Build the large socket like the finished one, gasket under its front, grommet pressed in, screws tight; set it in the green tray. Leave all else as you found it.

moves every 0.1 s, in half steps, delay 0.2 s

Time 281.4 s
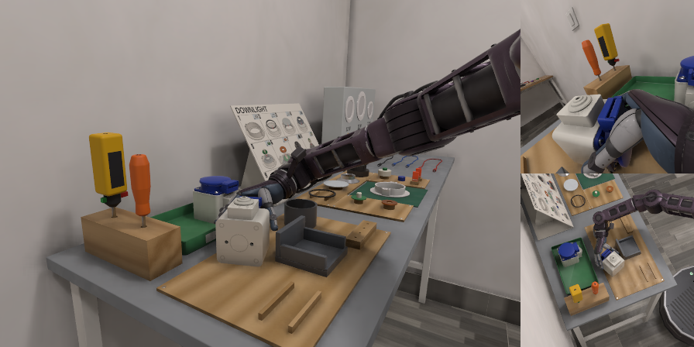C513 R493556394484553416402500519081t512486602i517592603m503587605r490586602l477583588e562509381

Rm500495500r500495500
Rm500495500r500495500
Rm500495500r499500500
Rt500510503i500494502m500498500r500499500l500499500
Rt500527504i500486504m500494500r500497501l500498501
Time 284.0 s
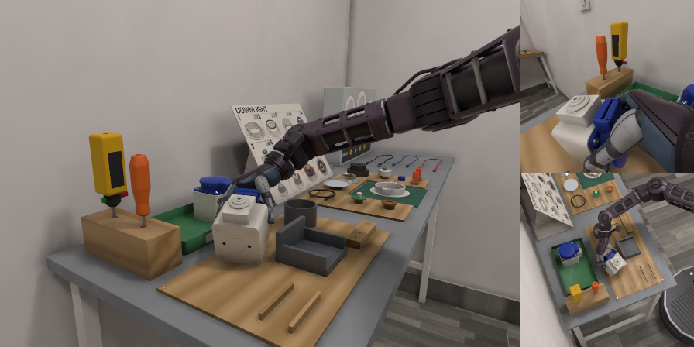C513 R492551392491578438401501515080t512491603i517585605m503581606r490580602l477581590e574497384

R497484490532490495500
R496486490532488495500
R497488490533488498500
R497490490533486498500t501543500i500484503r500492501
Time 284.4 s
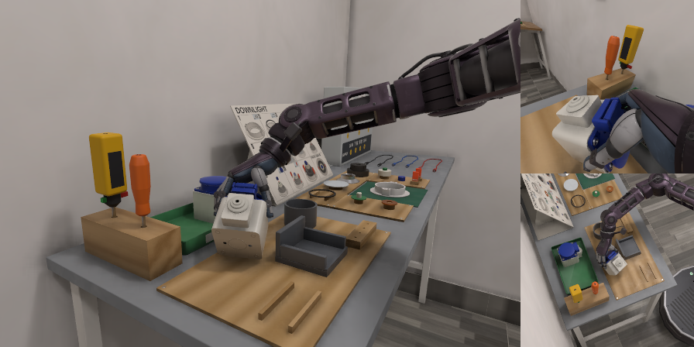C513 R492548391497590457400501510080t512491603i517585605m503581606r490580602l477581590e576493385

R498490488531486497500
R498492488531486497500
R497494490530486499500
R499496491530484501500
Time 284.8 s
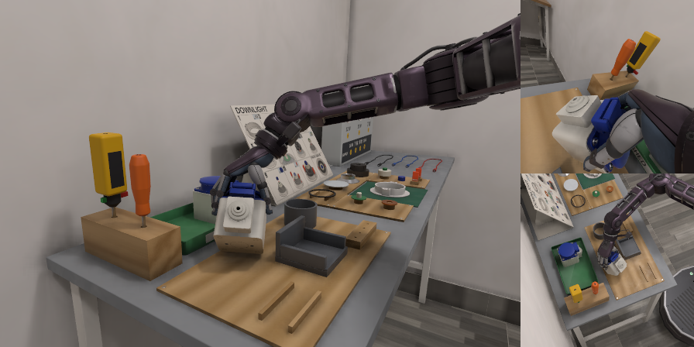C513 R491547390502598478400502501080t512491603i517586605m503581606r489580603l477580590e577491385

R499498491529482503500
R500500489529480503500
R499500491529480503500
R501500492529480503500
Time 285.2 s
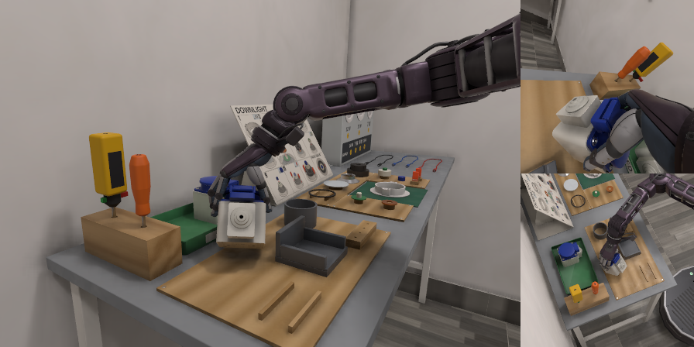C513 R491547389502600499401502490080t512491603i518586605m503581606r489580603l477580590e577490385

R501500492528482505500
R501502492529482507500
R501504492529480509500
R500506494529480509500
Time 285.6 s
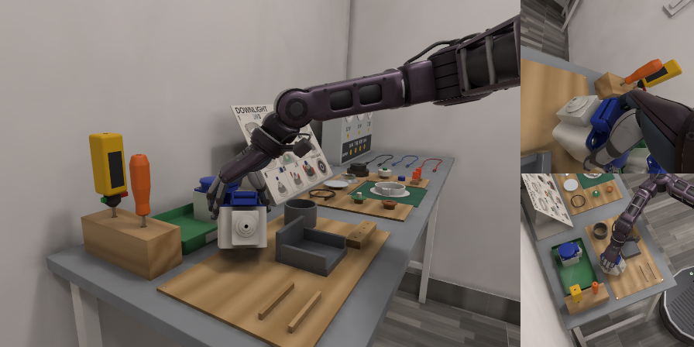C513 R491548389499598520403503477080t512491603i518586605m503581606r489580603l477580590e579489385

R502506494527480508500
R501506496527480508500
R501506496526480510500
R502506494524482510500
